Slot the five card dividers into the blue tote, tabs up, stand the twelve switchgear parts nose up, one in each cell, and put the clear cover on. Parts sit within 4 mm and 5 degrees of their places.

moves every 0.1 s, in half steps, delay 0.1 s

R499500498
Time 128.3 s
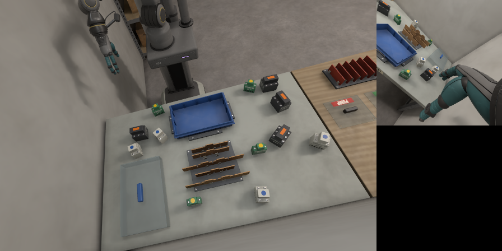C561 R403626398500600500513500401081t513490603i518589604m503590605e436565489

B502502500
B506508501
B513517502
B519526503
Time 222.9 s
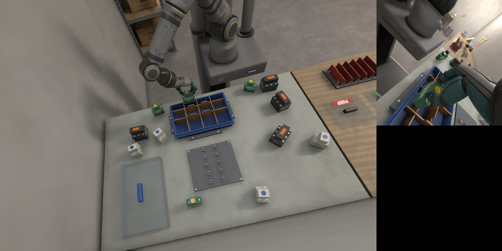C561 R472660375501600500599499517023t513521604i517556605m504556605e495573413

R500512497500496500500
R501528494499494498500
R502548493
R501560494
R500562497
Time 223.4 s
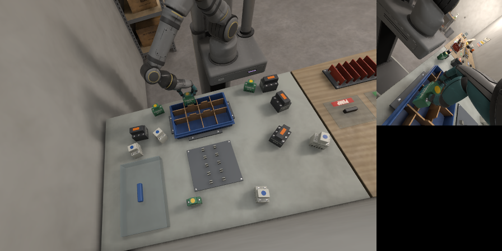C561 R472664375501600500598499520023t513521604i517556605m504556605e493574412

R500556500
R501546502
R501536502
R500522500
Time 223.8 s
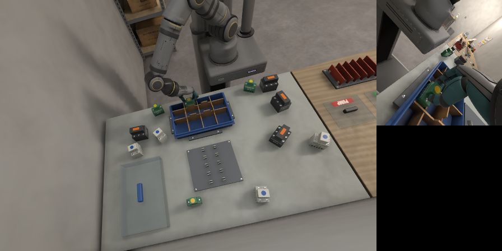C561 R472674375501600500598499520023t513521604i517556605m504556605e489577408

hold
hold
hold
Rt500510498i500494499m500496499
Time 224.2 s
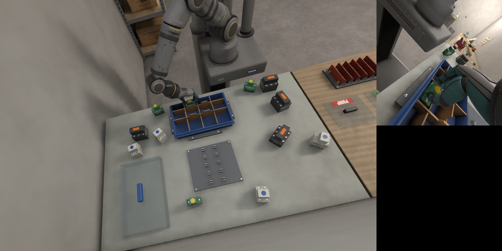C561 R472677375501600500598499520024t513520604i517557605m504557606e488578407

Rt500501500i500499500m500499500
R500498500t500499500i500501500m500501500
R500494500t500498500i500501500m500502500
R500476500t500498500i500502500m500502500
R498456497500502500500t500498500i500503500m500503500
R484446482500512500500t500493500i500508500m500508500
R468450466500526500500t500495500
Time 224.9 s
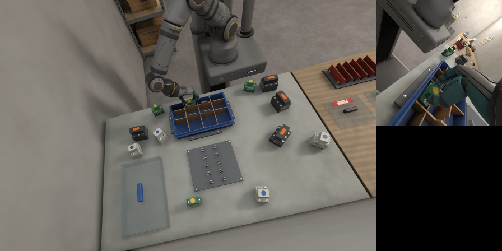C561 R472674375501600500598499520029t513518604i517559606m504559606e490577408

R452468451500538500500
R443484445500544500500
R439496440500546500500
R438500439501548502500
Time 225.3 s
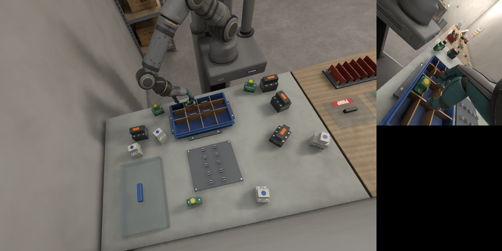C561 R466667368501600499600499502041t513513604i517566606m504566606e488578408

R438500439501548502500
R438500439501548502500
R439500440498548501500
R439500440498548501500
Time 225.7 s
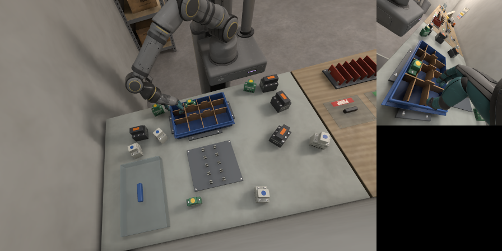C561 R455667358501600500597500474041t513513604i517566606m504566606e482584405

R439498440498548501500
R440500438500548500500
R440500438500548500500
R442504441501546502500
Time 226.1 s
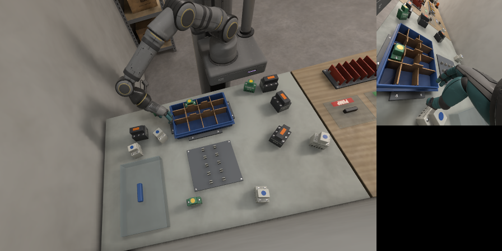C561 R445667348500600500586500448041t513513604i517566606m504566606e478590402

R451514454500538503500
R465526466500528503500
R480524480498516501500
hold
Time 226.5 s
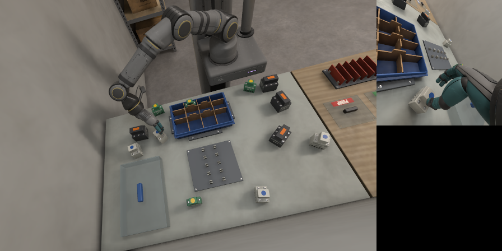C561 R436669339500600501571501430041t513513604i517566606m504566606e475596399

hold
hold
hold
hold
R502512499t500503500i500497500m500497500
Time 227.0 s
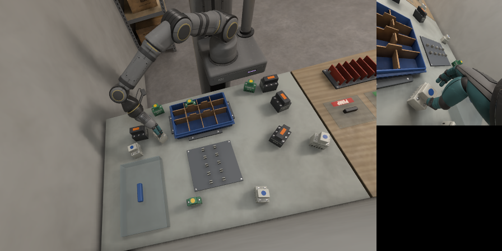C561 R435671338500600500569500428041t513513604i517566606m504566606e474598399

R502526499500502500500t500505500i500495500m500494500
R502536499t500505500i500494500
R500534500t500505500i500494500m500494500
R500524500t500504500i500494500m500494500
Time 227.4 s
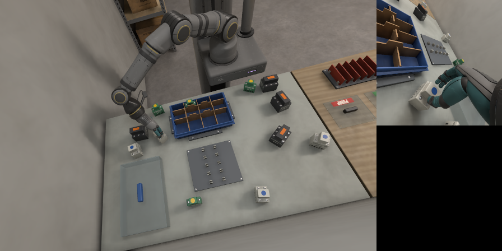C561 R435675338500600500569500427031t513517604i517561606m504561606e473599398

Rt500504500i500494500m500494500
Rt500504500i500494500m500494500
Rt500504499i500497499m500498499
Rt501512497i500493498m500497498
Rt501519494i500490496m500495497
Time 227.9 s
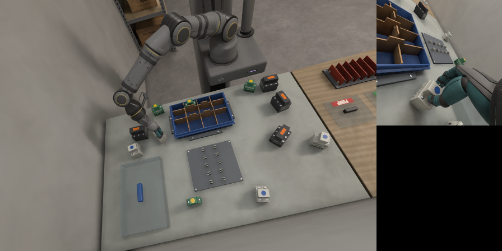C561 R435677338500600500568500427024t513519605i517556606m504556606e473600398

Rt501520494i500489496
R502496499i500487496m500493498
R502480499
R502458499e512482499
R503424500
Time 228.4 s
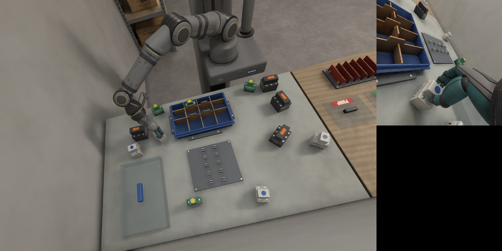C561 R435677338500600500568500427023t513521604i518556605m504556605e473600398

R507400502500496500500
R524392512500488500500
R544404523500478500500
R567436535502466499500
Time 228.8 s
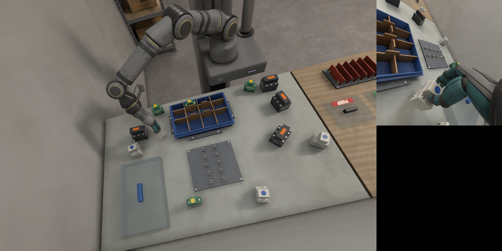C561 R436663338500600500570500429023t513520604i518555605m504556605e476594400

R583468543502458499500
R593490546502452499500
R595498549500450500500
R596500551500450500500
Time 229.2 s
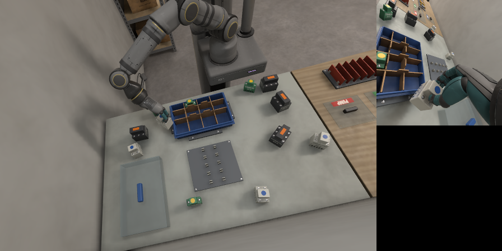C561 R449655345500600500584500445023t513520604i518555605m504556605e483584403

R596500551500450500500
R595500549502450499500
R595500549502450499500t503519494
R597500548502450499500
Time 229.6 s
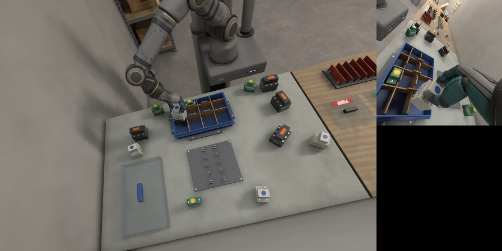C561 R464655354499600499596501471023t513520604i518555605m504556605e490577408

R595500549502450499500
R595500549502450499500
R589504547502454499500
R570520535500464500500
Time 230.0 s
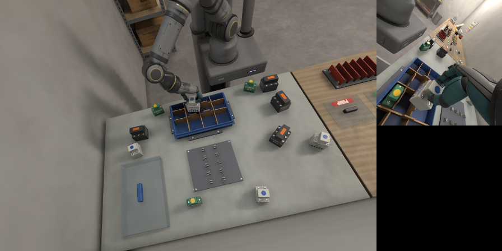C561 R480655362500600500600500500023t514521604i518556605m504556605e498571412

R546532523500476500500
R523530511
hold
hold
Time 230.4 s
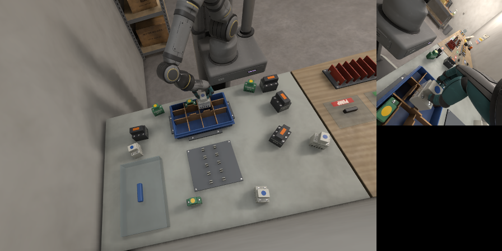C561 R490659367499600500599501517023t514521604i518556605m504556605e501570414

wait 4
Rt501519495
hold
hold
R502512499500496497500
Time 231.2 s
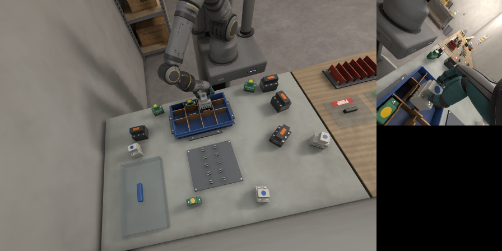C561 R490660367500600500599500517023t514520604i518556605m504556605e501570414

R503526500498494494500
R503548500
R500560500
R500562500
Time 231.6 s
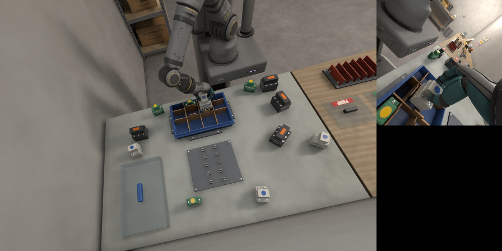C561 R491663367502600499598498520023t514520604i518555605m504556605e500571412

R500556500
R500546500
R500536500
R500522500
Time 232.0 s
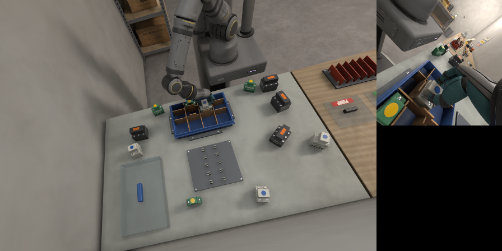C561 R491673367502600499598498520023t514520605i518555605m504556605e496574407

hold
hold
hold
Rt500510498i499493498m500496499
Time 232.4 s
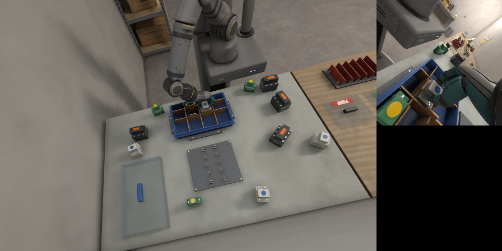C561 R491676367502600499598498520023t514520604i518556605m504556605e495575406

R499500498t501500500i500499500m500499500
R499498498t500499500i500501500m500501500
R499494498t500499500i500502500m500502500
R500476500t500498500i500502500m500503500
R506456495t500498500i500503500m500503500
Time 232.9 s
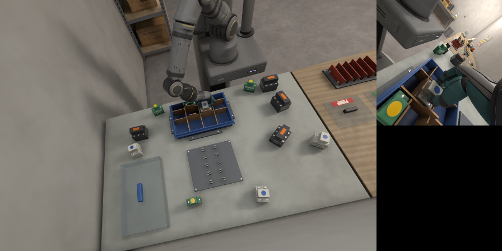C561 R490676367502600499598498520027t514518605i518558606m503558606e495575406

R537448483500506500500t500493500i500508500m500508500
R573454464500512500500t499495500
R605470451500518500500
R619486443500520500500
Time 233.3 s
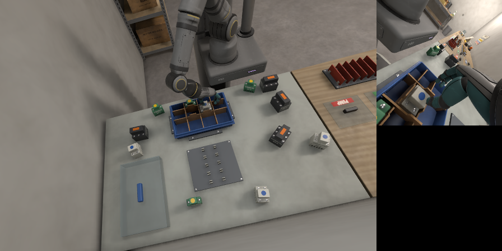C561 R498668364502600499599498516039t513513605i518565606m503565606e499572410

R626496443502522499500
R627498440500522500500
R630500440500522500500
R630500440500522500500
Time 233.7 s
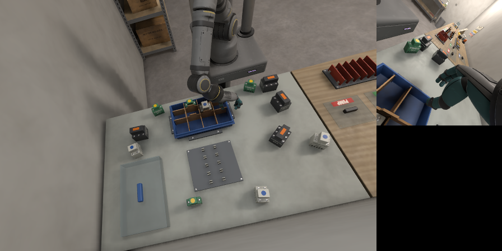C561 R518667354501600499600499503041t513513605i518566606m503566606e505571409

R630500440500522500500
R629500439500522500500
R629498439500522500500
R629500439499524498500
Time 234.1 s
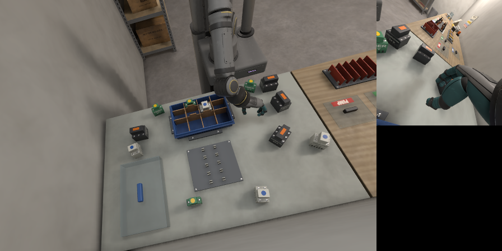C561 R540667345500600500600500491041t513513605i518566606m503566606e510572406

R629500439499524498500
R627500440499524498500
R629500439500522500500
R629500439500522500500
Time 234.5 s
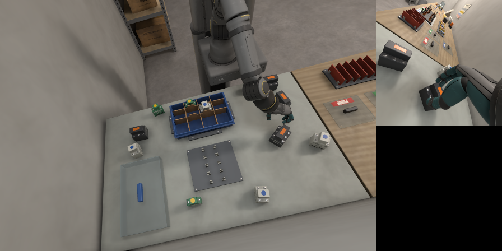C561 R562667335501600500597499478041t513513605i518566606m503566606e516575400

R629500439500522500500
R626500438498522501500
R624500439497522500500
R618504441497522500500
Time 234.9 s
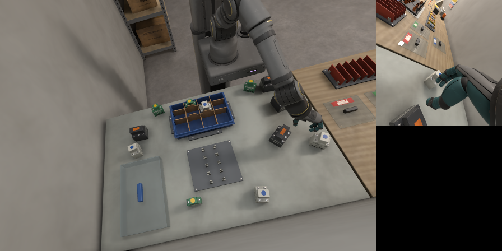C561 R584667325500600501594500466041t513513605i518566606m503566606e526581393

R596516452499518498500
R571526465500512500500
R539524479498508501500
hold
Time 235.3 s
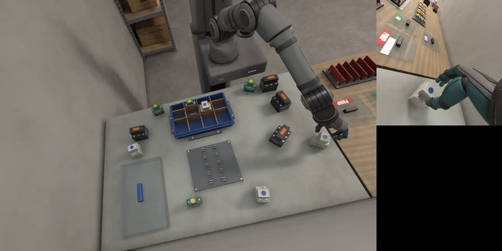C561 R600670318500600501590500457041t513513605i518566606m503566606e537589388

hold
R499500498499500498500
hold
hold
